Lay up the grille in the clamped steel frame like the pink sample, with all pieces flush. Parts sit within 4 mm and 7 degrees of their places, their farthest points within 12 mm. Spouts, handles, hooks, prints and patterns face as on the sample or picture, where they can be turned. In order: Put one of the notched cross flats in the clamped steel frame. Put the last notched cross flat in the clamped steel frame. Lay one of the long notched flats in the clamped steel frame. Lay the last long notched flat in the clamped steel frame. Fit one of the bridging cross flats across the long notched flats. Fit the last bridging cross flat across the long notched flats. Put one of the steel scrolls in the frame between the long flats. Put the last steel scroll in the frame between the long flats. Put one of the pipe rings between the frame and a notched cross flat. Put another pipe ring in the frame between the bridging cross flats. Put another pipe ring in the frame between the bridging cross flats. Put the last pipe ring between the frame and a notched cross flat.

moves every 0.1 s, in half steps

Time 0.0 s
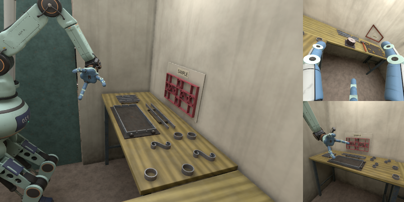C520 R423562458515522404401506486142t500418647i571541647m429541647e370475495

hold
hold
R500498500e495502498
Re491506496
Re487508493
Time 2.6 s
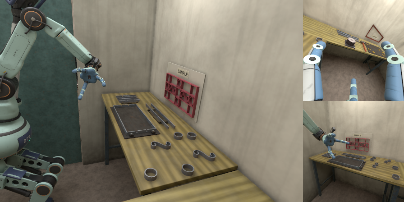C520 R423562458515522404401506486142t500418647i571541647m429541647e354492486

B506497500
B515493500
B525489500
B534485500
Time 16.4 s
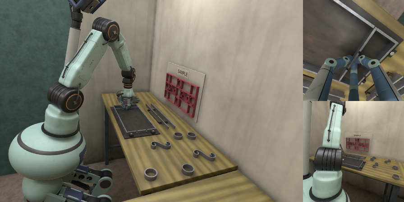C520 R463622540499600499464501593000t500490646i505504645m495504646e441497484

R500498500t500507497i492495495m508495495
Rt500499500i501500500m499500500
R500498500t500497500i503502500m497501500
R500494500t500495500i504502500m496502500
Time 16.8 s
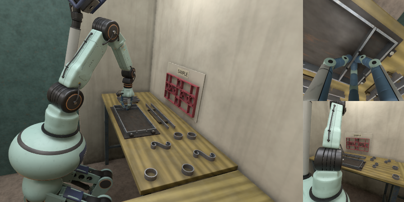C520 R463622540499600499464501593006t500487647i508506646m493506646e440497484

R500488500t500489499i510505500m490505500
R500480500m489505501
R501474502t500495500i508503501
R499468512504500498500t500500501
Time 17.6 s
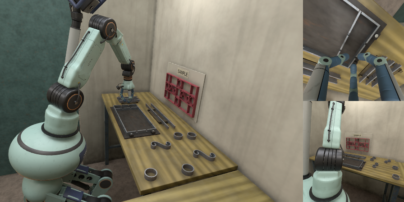C520 R463611552503600505464496593026t500479646i518510647m481511647e437495482

R500490589507500496500
R500498593502500499500
R503506589495500503500
R503512580491500505500
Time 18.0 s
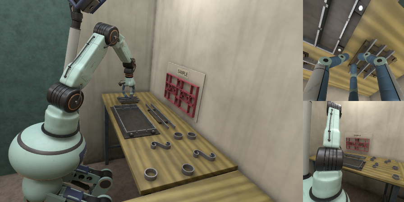C520 R463611571503600504464497593026t500479646i518510647m481511647e438502495

R501518565491500505500
R500520543493500504500
R502520524
R501512511
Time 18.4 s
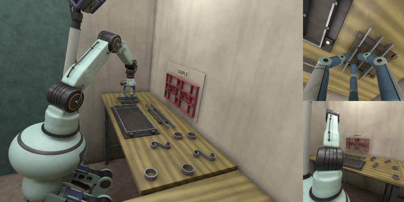C520 R463615580500600499464501593026t500479646i518510647m481511647e440512506

R499504503500500500500
hold
hold
R502514499t500505500i496498500m505497499
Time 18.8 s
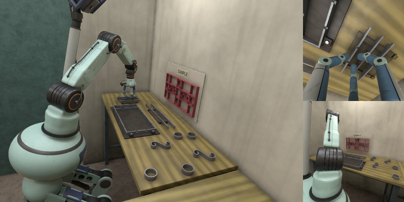C520 R463615580500600499464501593026t500479646i518510647m481511647e440512506

R502526499
R500530500i495498500m505497500
R500524500t500505500i495498500m504497500
R500518500i496497500m504497500
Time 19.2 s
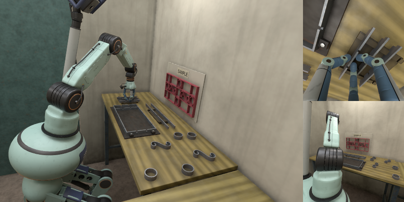C520 R463621580500600499464501593014t500485646i513508647m487507647e441514508

R501512502t500505500i496497500m505497500
Rt500505500i495497500m505497500
Rt500499500i495497500m505497500
Rt500499500i500500499m505497500
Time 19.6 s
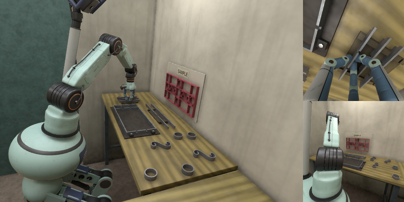C520 R463622580500600499464501593006t500487647i508505648m491505648e441515509

Rt500510495i489493493m512493493
Rt500521489i479487484m520488484
Rt500528482i471483475m527483474
Rt500525484m527483475
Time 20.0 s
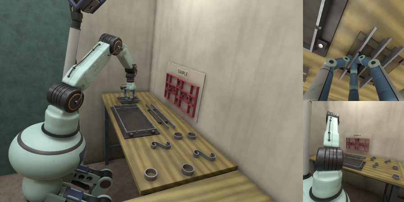C520 R464622580500600499464501593000t500490646i506504645m495504646e441515509

R500500500
hold
R500496500
R500490500
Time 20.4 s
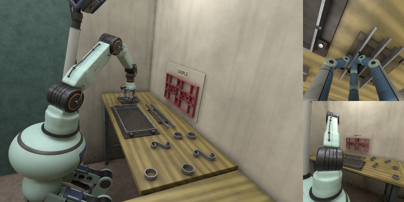C520 R464622580500600499464501593000t500490646i505504645m495504646e441515508

R500480500
R501470497
R504464482
R509464461
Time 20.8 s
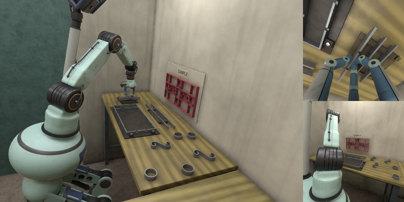C520 R464616577500600499464501593000t500490646i505504645m495504646e440512506

R514470433
R520476414
R521482404
R521486400
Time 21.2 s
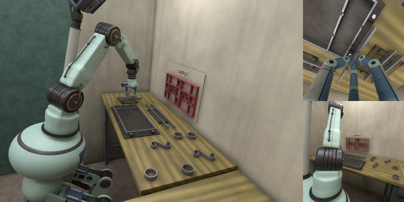C520 R468611559500600500464500593000t500490646i505504645m495504646e441502493

R523490399
R523492399
R524494401
R523496399498500501500
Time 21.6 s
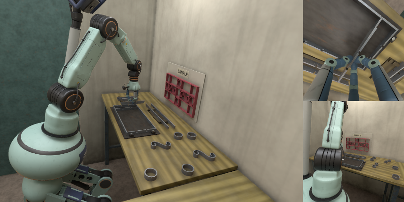C520 R474610537500600500464500593000t500490646i505504645m495504646e440494478

R523496399
R525498398
R524500396
R522502397
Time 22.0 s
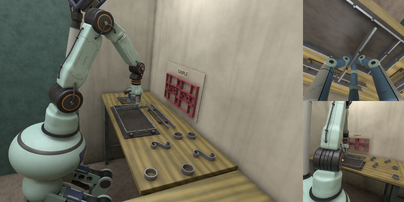C520 R479609515499600500464500593000t500490646i505504645m495504646e437489466

R523502399
R525504398
R523506399
R522510402
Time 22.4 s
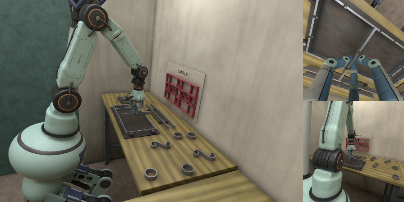C520 R484611493499600500464500593000t500490646i505504645m495504646e434486458

R520512412
R520514423
R513516445
R509516466
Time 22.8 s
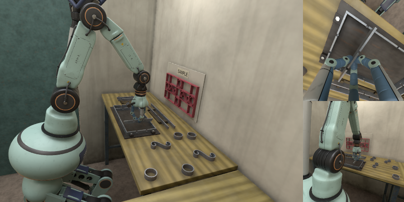C520 R487614478499600500464500593000t500490646i505504645m495504646e434486455

R504510486
hold
R500500500
hold
hold
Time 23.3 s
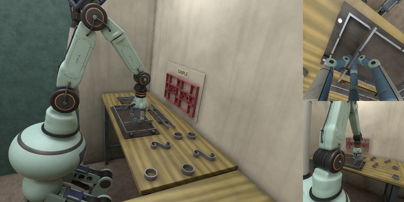C520 R488615477499600499464500593000t500490646i505504645m495504646e435487455

hold
R500502500
R498504501
R498506501
R500506500
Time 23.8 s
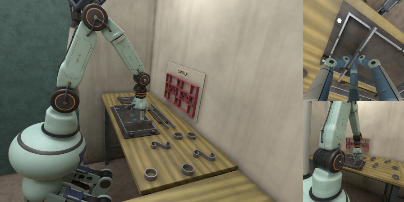C520 R487616477499600499464500593000t500490646i505504645m495504646e435487455

R500506500
R500506500
R500508500
R500510500
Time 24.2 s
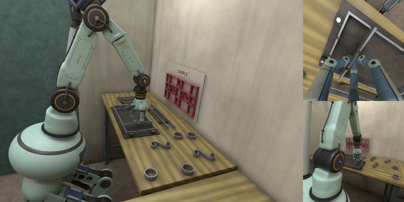C520 R487618477499600499464500593000t500490646i505504645m495504646e437487455

R500512500
R500512500
R500514500
R500512500
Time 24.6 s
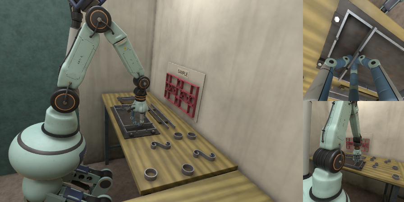C520 R487621477499600499464500593000t500490646i505504645m495504646e439488456

R501510502
R500508500
R500504500
hold
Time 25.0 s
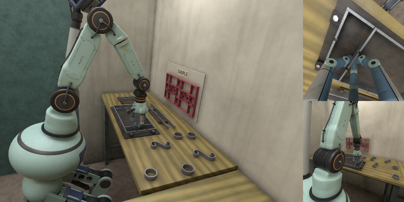C520 R487622477500600499464500593000t500490646i505504645m495504646e440489457

hold
Rt500513493i485491490m515491489
R500500500t500501500i499500500m501500500
R500498500t500498500i502501500m498501500
R500498500t500496500i503502500m497502500
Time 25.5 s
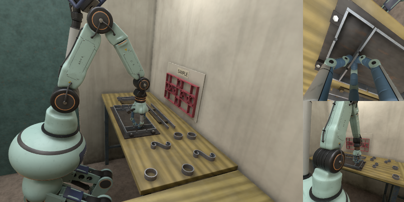C520 R487622477499600499464500593004t500488647i507506646m494506647e440489457

R500496500t500490500i509504500m490505500
R500490500t500489499i509504500m490504500
R500480500t500494500i508503501
R501474502i505502501m495502500
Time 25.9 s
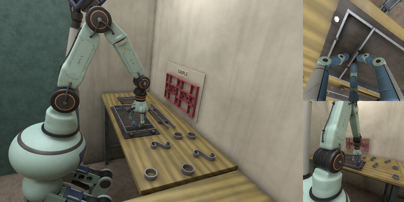C520 R487620477499600499464500593023t500478646i515509646m485510646e438488456

R506472506500508500500i503501501
R509472513501518497500
R518474524503526496500
R525478534505532493500
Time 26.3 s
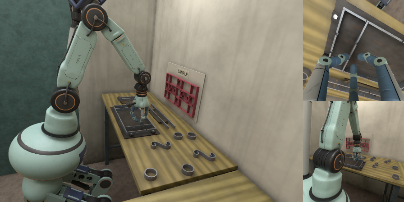C520 R490614480501600500475500597026t500479646i518510647m482511646e435487455

R528484539506534490500
R528488539508534489500
R530492538509534488500
R529494537511534487500
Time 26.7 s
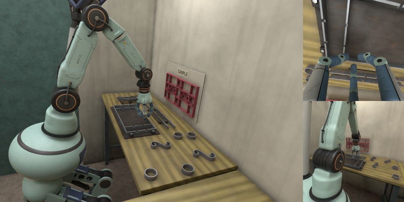C520 R496611489510599504500496600026t500479646i518510647m482511646e435487456

R527494538514534488500
R527494538515536490500
R527496538514536492500
R529498537512534496500
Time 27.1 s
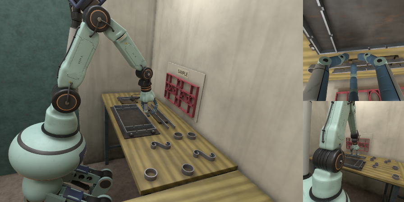C520 R502610497519598510526486595026t500479646i518510647m482511646e437488458

R530498538511534499500
R531500540510536501500
R531502540508536507500
R531502540507536510500
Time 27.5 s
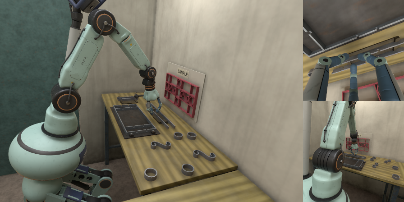C520 R509610506520597511550480584026t500479646i518510647m482511646e442491462

R531500540504536512500
R530502538499534514500
R530504538498532517500
R531506540498532517500
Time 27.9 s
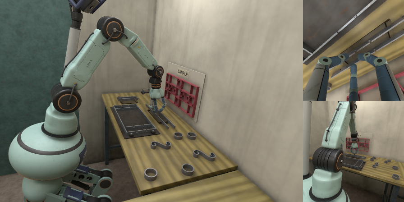C520 R515610514512599507572487568026t500479646i518510647m482511646e450497469

R531506540497534515500
R531510540496534514500
R530512538495532512500
R528516535496530509500
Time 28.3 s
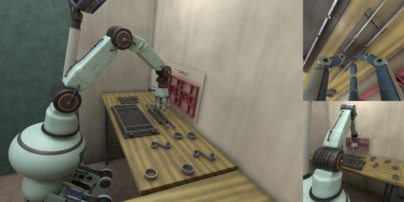C520 R522612523502600501588498548026t500479646i518510647m482511646e459506477

R520516524497522504500
R512516514498514501500
R504510507498508501500
R501504502
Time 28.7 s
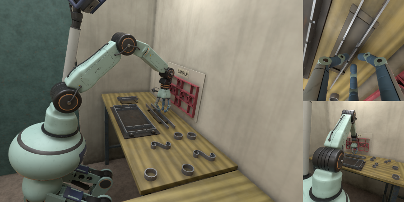C520 R524616526499600499593501536026t500479646i518510647m482511646e463511481

hold
hold
R500512500t500505500i496497500m503498500
R499526498
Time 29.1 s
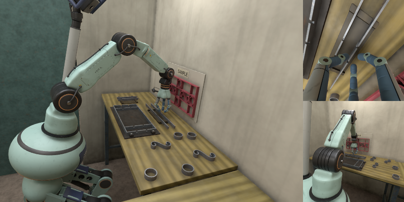C520 R524616526499600499593501536025t500480646i517510647m483511646e463512481

R499530498i496497500m503498500
R498524501t500505500i495498500m503498500
R498518501i495498500m503498500
R500512500t500505500i495498500m504498500
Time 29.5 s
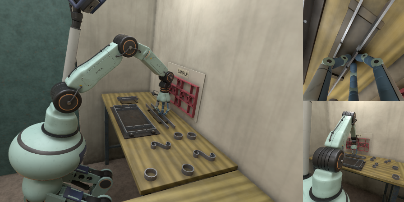C520 R524622526499600499593501536013t500486647i512507647m486508646e465514482

Rt500505500i495497500m504498500
Rt500499500i495497500m504498500
Ri500499499m504497500
Rt500499499m504497500
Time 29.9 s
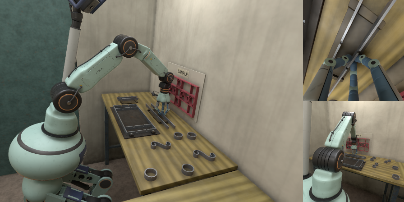C520 R524622526499600499593501536007t500486647i508505647m490506647e465514482

Ri501500499m504497500
Rm504497500
Rt500504498i496497498m505497497
Rt500514493i484490489m516490488
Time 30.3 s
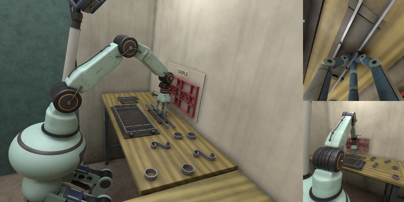C520 R524622526499600499593501536004t500486646i508504646m494504647e465514482

Rt500522487i474485480m525485478
R500498500t500524485i472484476m527484475
R500492500i473485477
R500478500
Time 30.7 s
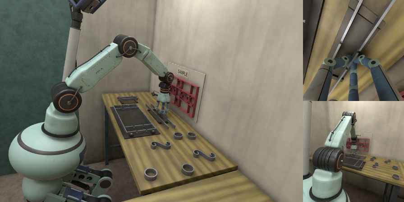C520 R524622526499600499593501536000t500489645i506503645m495503645e465514482

R497466499
R485458494
R471456488
R448460480
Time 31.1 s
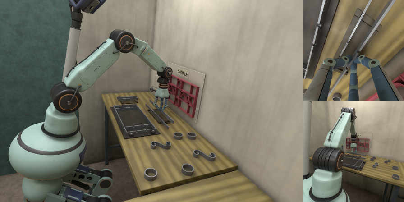C520 R520613524500600499593501536000t500489645i506503645m495503645e461508479

R426470472
R414480467
R409488465
R406496464
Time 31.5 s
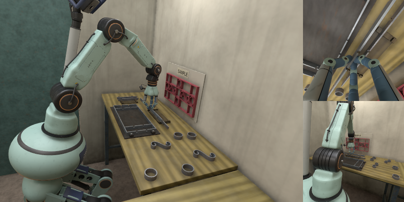C520 R501610517500600499593500536000t500489645i506503645m495503645e449497472

R411502466
R420510470
R434516474
R454520482
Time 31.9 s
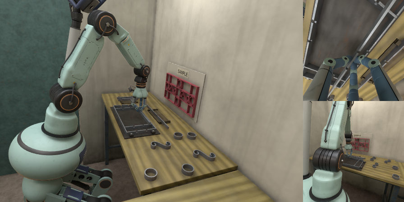C520 R485612511500600499593500536000t500489645i506503645m495503645e440491466

R474518489
R489510497
R497502499
hold
hold
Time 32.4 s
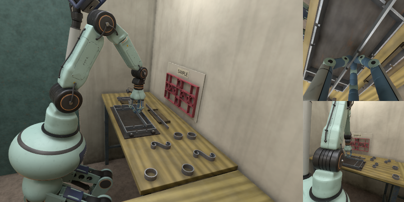C520 R483615510499600499593501536000t500489645i506503645m495503645e440490466

R502500499
R502504499501500502500
R502508499
R500508500
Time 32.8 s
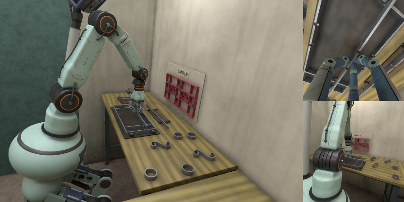C520 R483616510499600499593501536000t500489645i506503645m495503645e441491466

R500506500
R500506500
R500506500
R500508500
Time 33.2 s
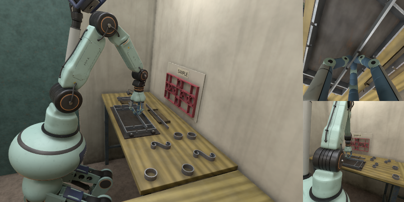C520 R483618510499600500593501536000t500489645i506503645m495503645e442492467

R500510500
R500512500
R500514500
R500512500
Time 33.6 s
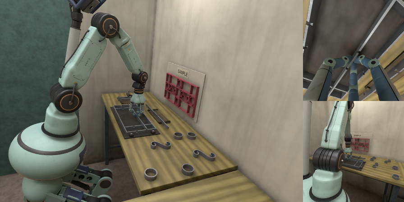C520 R483621510499600499593501536000t500489645i506503645m495503645e443493468

R500508500
R500506500
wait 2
Rt500517490i479488484m521487483
Rt500506497i492496495m508495495
R500498500t500499500i501500500m499500500
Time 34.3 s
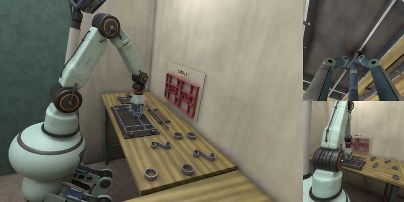C520 R483622510499600500593501536001t500488646i506504645m495504646e444493469

R500496500t500497500i503501500m497502500
R500494500t500496500i504502500m496502500
R498490501t500491500i509505501m490506500
R498482501t500491500i509505501m490505500
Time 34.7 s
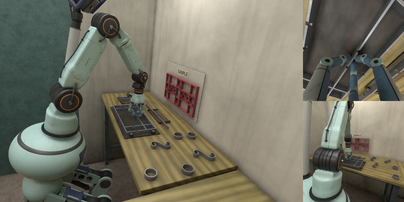C520 R483620510499600499593501536015t500481646i512507645m489507646e443493469

R503472501t500496501m491504501
R514466504503500496500m495502501
R525464509503500494500i502501501
R549468519505500493500
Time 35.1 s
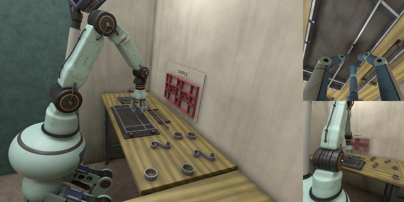C520 R487613512502600502593498536025t500479647i517510646m482510646e440491466

R572476527507500492500
R585488531
R591498535499500498500
R582508533496500505500
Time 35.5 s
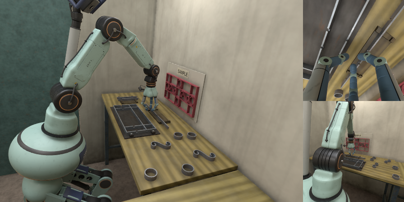C520 R505611519504600503593496536026t500479647i518510647m482510646e448496470

R567514527495500507500
R548518517494500506500
R528520510497500504500
R512514505
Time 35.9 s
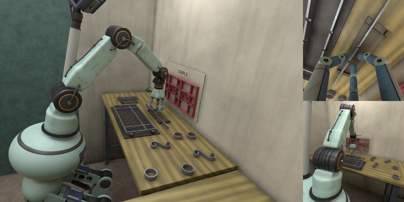C520 R514615522499600500593501536026t500479647i518510647m482510646e457504477

R503506501500500500500
R500500500
hold
R500502500t500505500i495497500m504498500
R500512500
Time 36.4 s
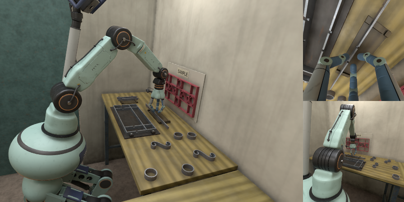C520 R514616522499600500593501536022t500481647i516509647m483509647e457505477

R500524500t500506500i495497500m504498500
R500528500t500505500i495497500m504498500
R498526501t500505500i495497500m504498500
R498518501t500505500i495497500m504498500
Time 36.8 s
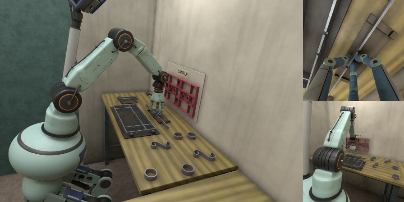C520 R514621522499600500593501536010t500487647i510506647m488507647e459507478

R500512500t500501500i494497500m504497500
Ri499499499m504497500
Rm504497500
Rm505497500
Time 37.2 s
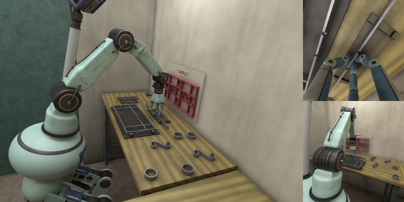C520 R514622522499600500593501536006t500487647i508505647m492505647e460507479

Rm505497499
Rt500511495i488493493m512493492
Rt500520489i477486484m521487482
Rt500526483i470483475m528483474
